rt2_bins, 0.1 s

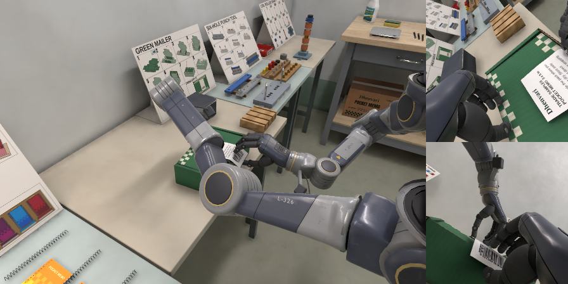R 477 -91 879, 86 10 -49, 49 6 87, 30, tips 15 21 124, 20 66 125, 4 66 126, -12 66 122, -28 69 109. L 630 -77 888, 3 0 -100, -10 100 -1, 29, tips 17 -25 124, 21 -70 125, 4 -69 126, -12 -70 122, -27 -72 109. Base. Camera 211 515 1402, 42 -69 -59, -86 -52 0

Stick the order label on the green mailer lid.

0 133 129 119 128 128 128 174 128 128 128 128 128 128 128 128 128 128 128 128 128 128 128 123 128 128 128 128 128 171 127 128 129 127 127 127 128 128 128 128 128 128 128 128 128 128 128 128
